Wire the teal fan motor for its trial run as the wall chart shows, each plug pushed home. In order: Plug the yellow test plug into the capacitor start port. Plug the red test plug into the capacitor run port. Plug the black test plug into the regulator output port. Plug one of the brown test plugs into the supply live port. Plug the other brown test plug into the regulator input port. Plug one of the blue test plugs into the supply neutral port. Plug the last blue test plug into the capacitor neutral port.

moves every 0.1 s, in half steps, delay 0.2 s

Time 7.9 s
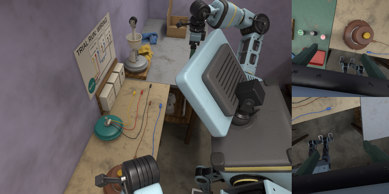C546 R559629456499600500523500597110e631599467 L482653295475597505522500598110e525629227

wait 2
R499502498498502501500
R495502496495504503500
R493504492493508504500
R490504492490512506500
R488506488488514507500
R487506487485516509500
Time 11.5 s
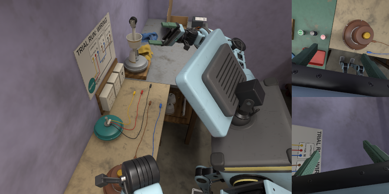C546 R508597454414466462540409490110e625645489 L482653295475597505522500598110e525629227

R459544525405496459500
R459554520398496459500
R464562510405498459500
R469568503411500458500e470516504
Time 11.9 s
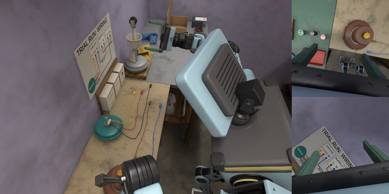C546 R499606460405473483512420559110e618651491 L482653295475597505522500598110e525629227

R473574493414500459500e470510504
R478576487419504458500e470510504
R484582482422508456500e466512502
R490586476427510453500e462510499
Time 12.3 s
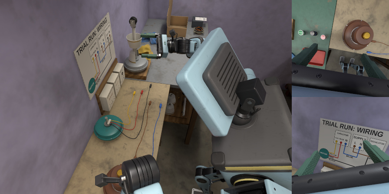C546 R492622460400496494495476597110e611654492 L482653295475597505522500598110e525629227

R499590475432514450500e468506501
R507592477441518449500e469504500
R513588483454520451500e468502498
R519582489467520452500
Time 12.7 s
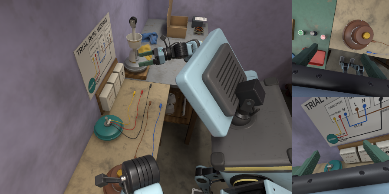C546 R491641455404529497506531595110e604656492 L482653296475597505522500598110e525629227

R524576497476520453500
R528568504486518457500
R530560510494516459500e484498500
R533554515501514462500e486494499
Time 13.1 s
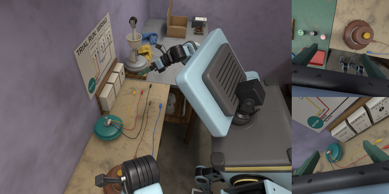C546 R496659453420560500534546582110e598657491 L482653295475597505522500598110e525629227

R534546521504510465500e487496498
R533542524508508467500e490496499
R532534525509506469500
R532528525510504470500
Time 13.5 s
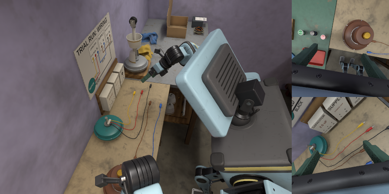C546 R503671457440580506553534578110e596655491 L482653295475597505522500598110e525629227

R529524525509502473500
R528520523509500476500
R526516519508500479500
R522512517507500481500
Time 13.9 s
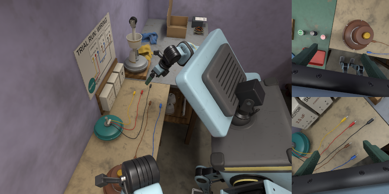C546 R510677462459590514560516578110e594655491 L482653295475597505522500598110e525629227

R518510515507500484500
R514508512504498488500
R512506509503498489500
R509504506502500492500
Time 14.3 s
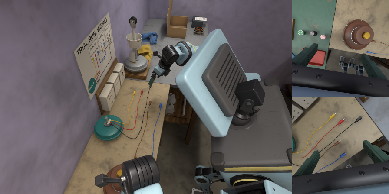C546 R515679466471594518561504579110e593655490 L482653295475597505522500598110e525629227

R504500502
hold
hold
R498502501500500500496
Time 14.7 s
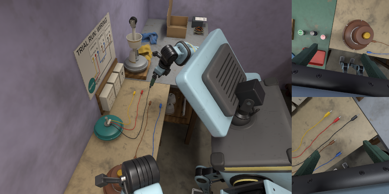C546 R516680467476595519561500579110e593655490 L482653295475597505522500598110e525629227

R495506503500504500500
R487510506501508502487
R473518509502514503500e481500495
R462528514505522504485
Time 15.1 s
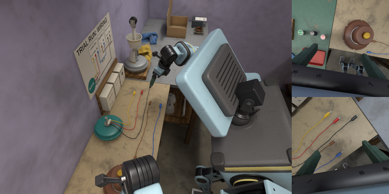C546 R515681468476595520563500577096e592656490 L482653295475597505522500598110e525629227

R451534516505528504500
R444540520506530506484
R441542522506532506500
R441542522506534506484
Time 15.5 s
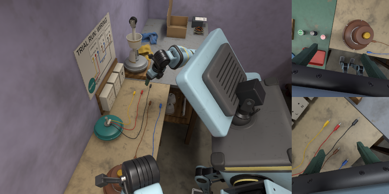C546 R506687471478594527576500565074e586657489 L482653295475597505522500598110e525629227

R442542521508534505500
R442542521508534505485
R442542521508532505500e445514470
R444542520508532505490e443512467
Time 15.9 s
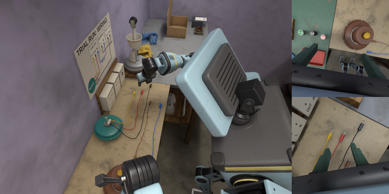C546 R492698477484591538591500541037e571663483 L482653295475597505522500598110e525629227

R452540517507534503500e446514465
R461540512507534503497
R473538509505534501500
R484536505503532501500
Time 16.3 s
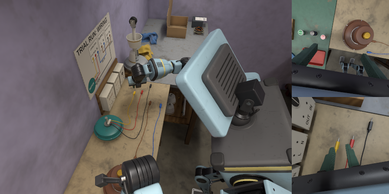C546 R482706480492589544598500519024e561665477 L482653295475597505522500598110e525629227

R492532502501528502500
R497526499501524502500
R500518500500518500500
R500512500500510500500
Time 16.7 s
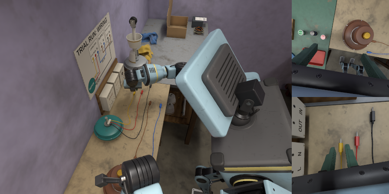C546 R479714481503588547600500493024e552670469 L482653296475597505522500598110e525629227

R500506500500504500500
hold
hold
R497508499500508500500
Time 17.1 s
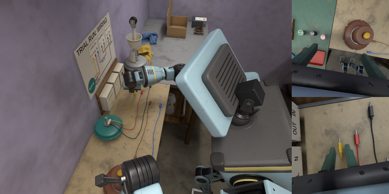C546 R479716481506588547599500489024e551670468 L482653296475597505522500598110e525629227

R497518502500514500500
R497528502500514500500
R498532501500514500500
R499526498
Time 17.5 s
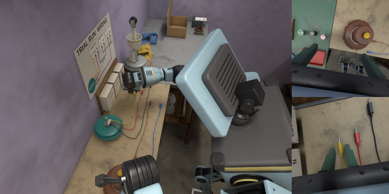C546 R478719482509588546598500480024e549672465 L482653295475597505522500598110e525629227

R500516500
R500508500
R500504500
hold
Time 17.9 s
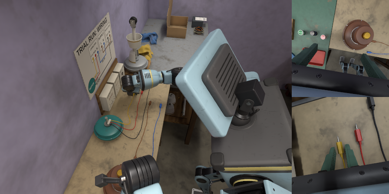C546 R478723482511588546597500477024e548674464 L482653295475597505522500598110e525629227

R500500500500500500476
hold
hold
hold
hold
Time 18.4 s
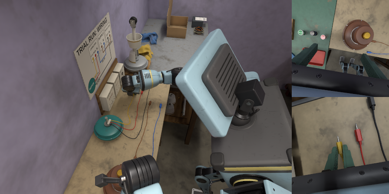C546 R478723482511588546597500477013e548674464 L482653295475597505522500598110e525629227

hold
R500496500500496500500
R500492500500490500500
R501482502500482500500e514486519
R501474502500476500500
R502468499498470501500
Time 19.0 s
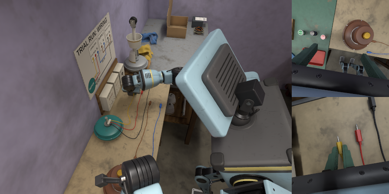C546 R478722482509588546598500482013e550672466 L482653295475597505522500598110e525629227

R501466495498466501500
R500466488500464500500
R496470479500462500500
R496474470500462500500
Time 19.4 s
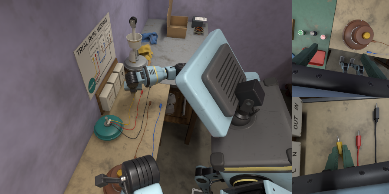C546 R478715481497588547600500507013e556669472 L482653296475597505522500598110e525629227

R494478464500464500500
R494480459500464500500
R494480455500464500500e507488508
R494482455500464500500e503486505
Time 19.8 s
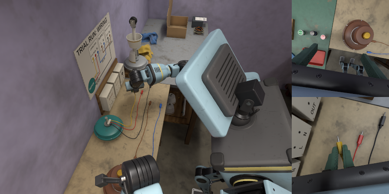C546 R477710474483588544594500535013e559668475 L482653295475597505522500598110e525629227

R493482458500462500500
R490486460500462500500
R486488457500464500500
R480494459500464500500
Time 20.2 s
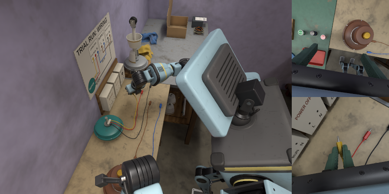C546 R476706464471588538580500560013e560666476 L482653295475597505522500598110e525629227

R473498460500462500500
R473502463500462500500
R473502463501464502500
R472504461501464502500
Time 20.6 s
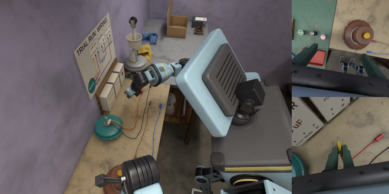C546 R471704455462588528559500580013e558666475 L482653295475597505522500598110e525629227

R472504461500464500500
R475502466498468501500
R481502472499472503500e492496495
R488502479501480502500
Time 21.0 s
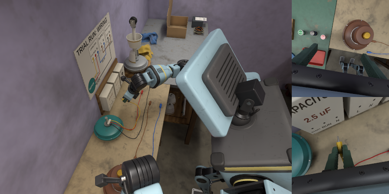C546 R465705448456588519538500592013e556667473 L482653295475597505522500598110e525629227

R492500486500488500500
R494500494500494500500
hold
hold
